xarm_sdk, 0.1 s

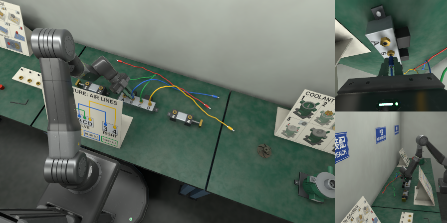R 529 -27 80, -10 -61 -78, 99 -17 0, 13. Base. Camera 36 -381 1088, 42 12 -90, 33 -94 3
arm.set_servo_cartesian([528.6, -27.1, 80.4, 179.8, 38.4, 80.0])
arm.set_gripper_position(97)
base.move(0.0, 0.0, 0.0)

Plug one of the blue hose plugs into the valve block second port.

arm.set_servo_cartesian([528.6, -26.7, 78.0, 179.9, 38.0, 80.0])
arm.set_gripper_position(0)
base.move(0.0, 0.1, 0.0)
